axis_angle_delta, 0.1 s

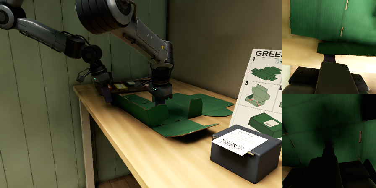R 433 -17 17, 12 18 -98, 11 -98 -17, 0. L 275 161 37, 26 -11 -96, 5 -99 13, 0. Base. Camera 11 -723 322, 41 87 -28, 90 -43 0

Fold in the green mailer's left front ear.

right position: -0.1 -0.1 -0.7; rotation: -0.25 -0.93 -0.26 0.2
left position: 3.5 1.0 0.9; rotation: -0.19 0.10 0.98 0.4
base: 0.0 0.0 0.0
